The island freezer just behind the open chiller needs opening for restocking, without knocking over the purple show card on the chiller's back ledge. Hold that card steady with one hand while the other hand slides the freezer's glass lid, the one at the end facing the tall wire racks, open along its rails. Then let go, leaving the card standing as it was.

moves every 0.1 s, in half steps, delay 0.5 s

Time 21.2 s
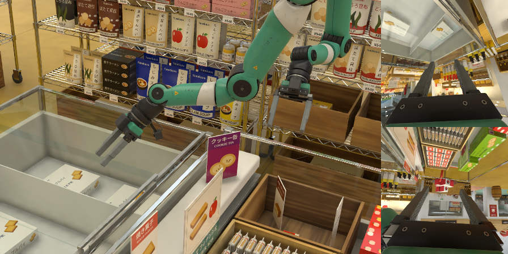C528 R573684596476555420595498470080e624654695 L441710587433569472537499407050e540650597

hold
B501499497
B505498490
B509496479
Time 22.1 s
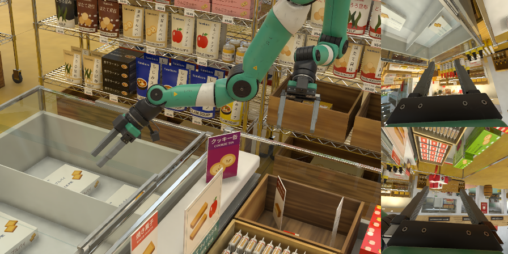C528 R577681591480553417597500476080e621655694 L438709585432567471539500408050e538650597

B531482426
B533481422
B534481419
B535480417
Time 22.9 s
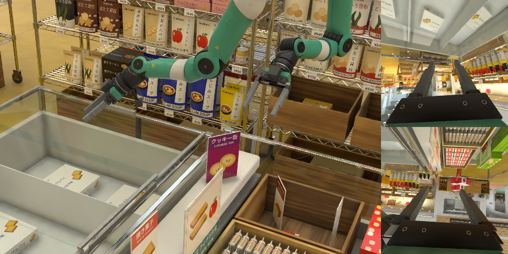C528 R552681618454553428584500446080e627655701 L419709657426567494508500400050e517650636

B528485432
B525486439
B522488448
B519490458
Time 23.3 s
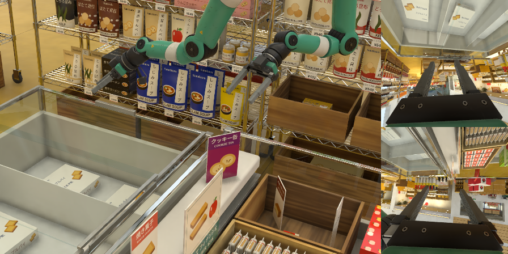C528 R540681642438553441569500428080e632655705 L420709712427567512484500401050e510650668

B514493468
B509495478
B505498489
hold
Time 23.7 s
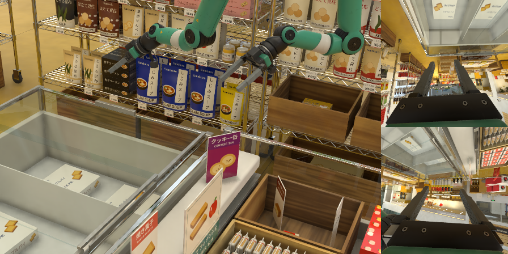C528 R535681664428553455553500415080e638655707 L431709756431567526464500407050e511650695

hold
hold
hold
hold
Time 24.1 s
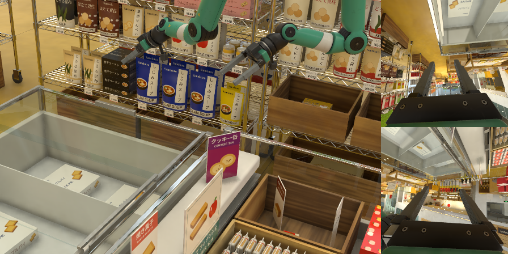C528 R534681675424553462544500410080e641655708 L440709777434567533455500411050e513650708

R500504500 L500504500
R500514500e500514500 L500514500e500514500
R500526500e500528500 L500526500e500528500
R500540500e500544500 L500540500e500544500
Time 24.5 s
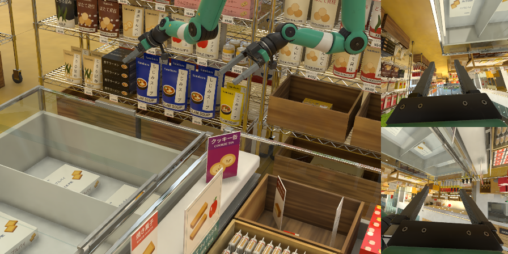C528 R534681676424553463544500410080e641655708 L440709778434567534455500411050e513650709

R500550500e500548500 L500552500e499548502
R500564500e502550501 L500564500e498548503
R500560500e502550501 L500560500e498548503
R500556500e500550500 L500554500e499550502
R500550500e500550500 L500550500e500550500
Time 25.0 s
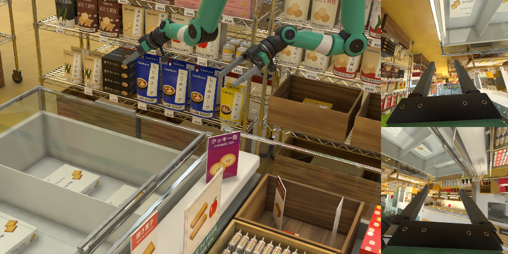C528 R534685676424553463544500410080e641658708 L440713778434567534455500411050e513654709

R500550500e500550500 L500552500e500550500
R500548500e500550500 L500550500e500550500
R500550500e500550500 L500548500e500550500
R500550500e500550500 L500548500e500550500
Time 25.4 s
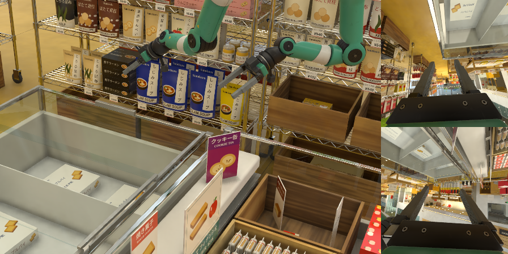C528 R534695676424553463544500410080e641665708 L440722779434567534455500411050e513660709

R500550500e500550500 L500550500e500550500
R500550500e500550500 L500550500e500550500
R500548500e500550500 L500548500e500550500
R500548500e500550500 L500548500e500550500
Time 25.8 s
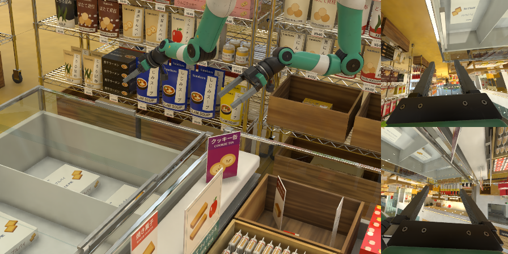C528 R534704676424553463544500410080e641674708 L440731779434567534455500411050e513669709

R500548500e500550500 L500550500e500550500
R500548500e500550500 L500550500e500550500
R500546500e500550500 L500546500e501550498
R500540500e500550500 L500540500e502552497
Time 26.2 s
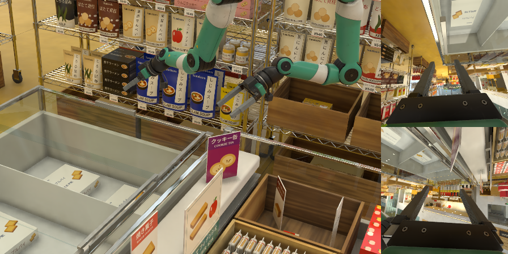C528 R534714676424553463544500410080e641685708 L440741779434567534455500411050e513680709

R500528500e498542499 L500528500e502544497
R500514500 L500514500
hold
hold
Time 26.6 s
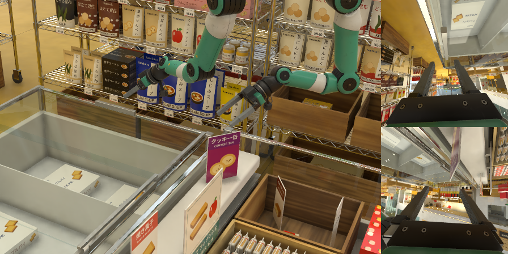C528 R534721676424553463544500410080e641692708 L440749779434567534455500411050e513687709

R500502500
hold
hold
R500510493502500497494 L499512497498500499500
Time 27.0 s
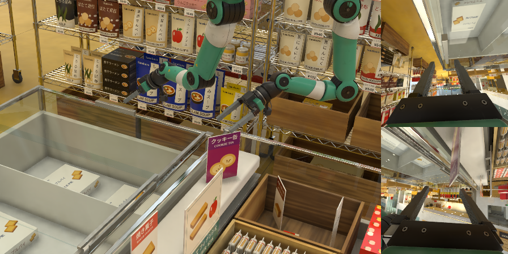C528 R534726676424553463544500410080e641699708 L440753779434567534455500411050e513695709

R503522485504500491478 L498526496499498497500
R504542476507498485500 L497544493498498496500
R505556474509498482466 L497554493499498494492
R505560477508498484500 L499556494497500493500
R505552484506500487476 L499548497498500496480
R503538492504500491500 L499534497
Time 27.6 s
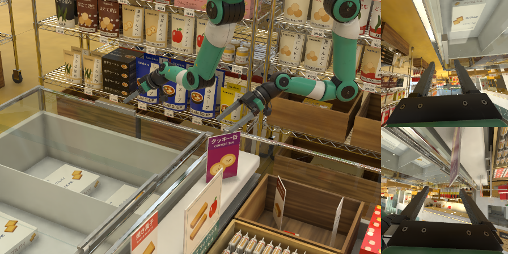C528 R534726676424553463544500410080e641699708 L440754778434567534455500411050e513694709

R502524497 L501522498498500499500
R501512498502500497500
L500504500
hold
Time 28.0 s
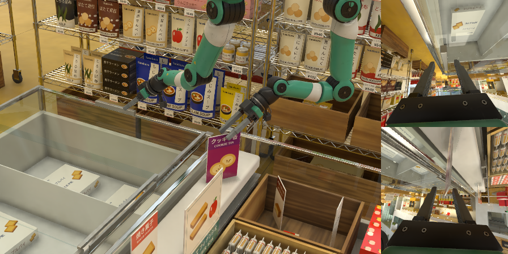C528 R534735672429562465544500410040e637700709 L440762777436569532456500410045e510692712

R500500500500500500478 L500502500501500498470
hold
L500500500
hold
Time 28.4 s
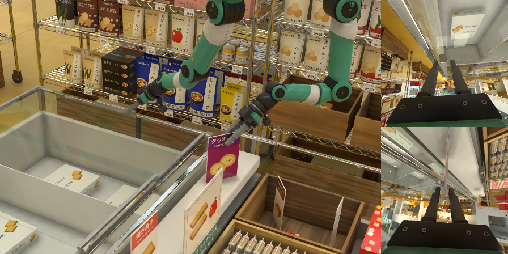C528 R535740671432565466544500410022e635700708 L440767777436570531456500410030e508690715

hold
hold
hold
hold
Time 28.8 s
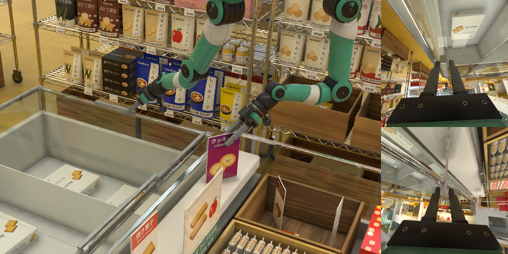C528 R535740671432565467544500410019e635700708 L440767777437571532456500410016e508690715

L495500490
L489500476
L477500451
L466500428
L454500406
L447500391
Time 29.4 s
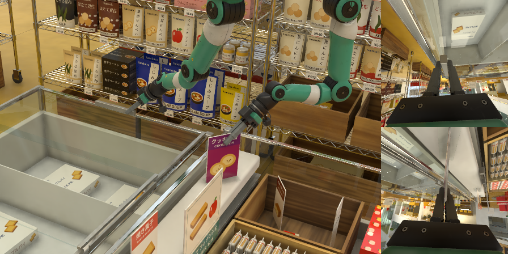C528 R535740671432565467544500410002e635700708 L440767777437571532456500410016e508690715

L443500382
L443500382499500502500
L443500382
L443500382
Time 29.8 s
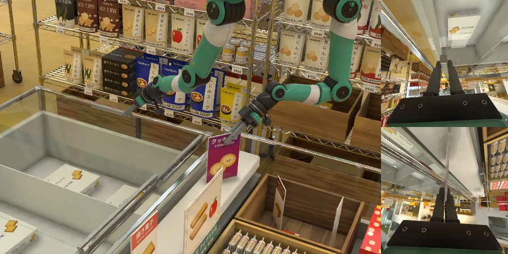C528 R535740671432565466544500410002e635700708 L436767769437571532455501410016e509693710

L443500382
L444500380
L443500382
L443500382
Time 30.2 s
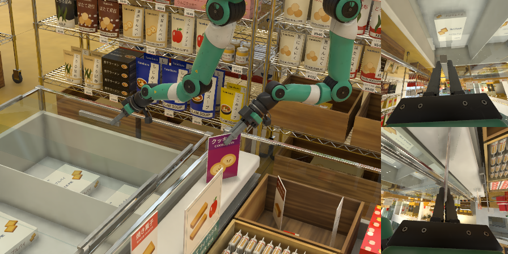C528 R535740671432565467544500410002e635700708 L426767749437571532456500410016e510697699

L447500387
L452500397
L461498413
L468498429
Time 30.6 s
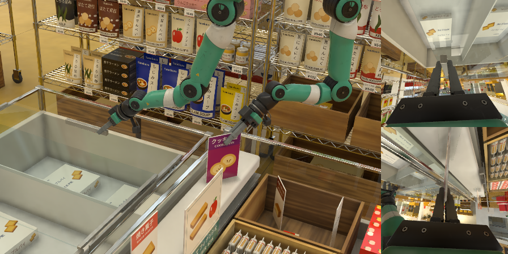C528 R535740671432565467544500410002e635700708 L416767729437571532456500410016e508697692

L478498450
L486498467
L493498481
hold
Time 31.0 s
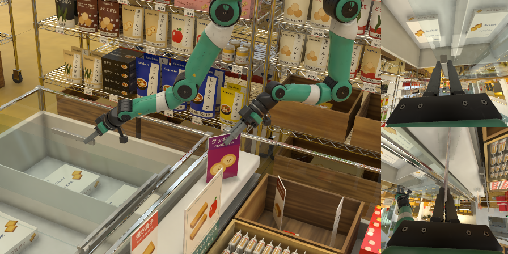C528 R535740671432565467544500410002e635700708 L407767710436570532456500410016e501695686

hold
hold
hold
L501500498500500500500
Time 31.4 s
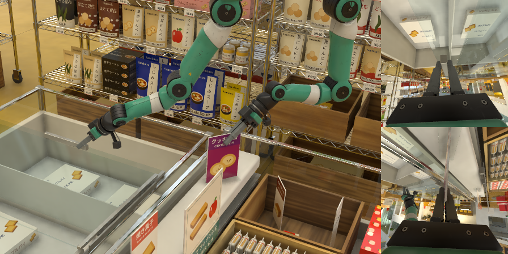C528 R535740671432565467544500410002e635700708 L403767702436570532456500410016e495692683

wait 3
R499500497500500500512 L501500498500500500510
L501500498500500500507
hold
R500500500
R501496503500498500540 L501496503
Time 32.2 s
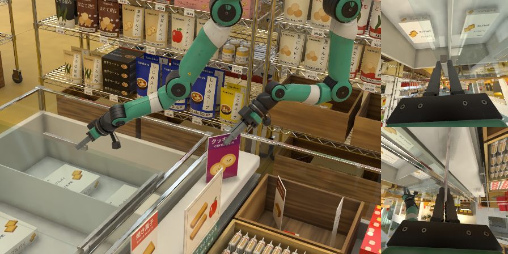C528 R535740671432565467544500410002e635700708 L402767701436570532456500410016e494692682

R500484500498498503540 L499482502501500503500
R502462501495500508540 L499460502503500507500
R504430501492500516537 L495430504505500510500
R506408502489500521500 L491410506507500514540
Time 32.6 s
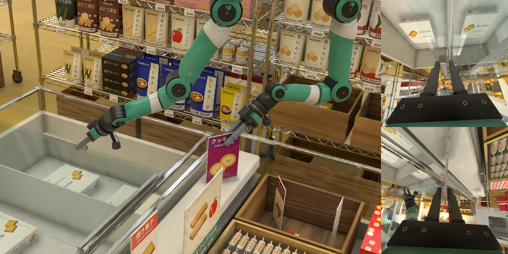C528 R535740670432565467544500410014e635700708 L402767701436570531456500410023e494692682

R509402504490500522500 L486404507508500517540
R511416505490500520500 L485416509507500514540
R509438504493500515500 L487438506505500510540
R506462502 L490462505503500507533
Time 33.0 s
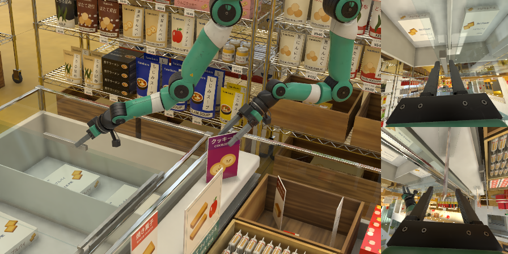C528 R535736671430563465545500411064e636700708 L402763701435569532456500410023e496693682

R502482501497500505500 L493482503
R502494501
hold
hold
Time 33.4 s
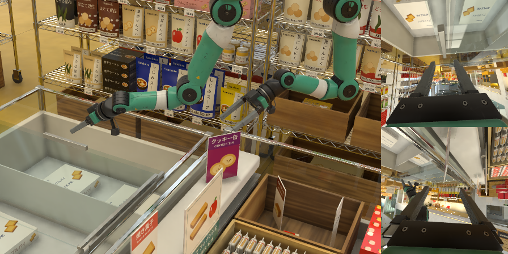C528 R537720671423552462545500411080e641699710 L400747702429561535456500410054e503696682

hold
hold
hold
hold
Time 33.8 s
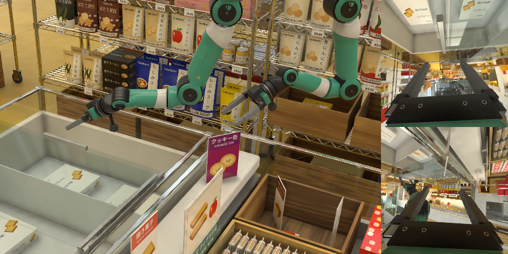C528 R537717672422549461545500411080e643699710 L399744703428560535456500410080e504696683

hold
hold
hold
hold
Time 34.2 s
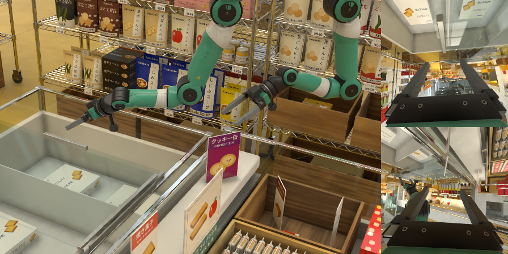C528 R537717672422548461545500411080e643699710 L399744703428560535456500410080e504696683

hold
hold
hold
hold
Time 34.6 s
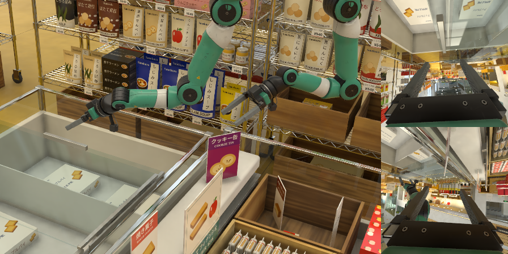C528 R537717672422549461545500411080e643699710 L399744703428560535456500410080e504696683

done
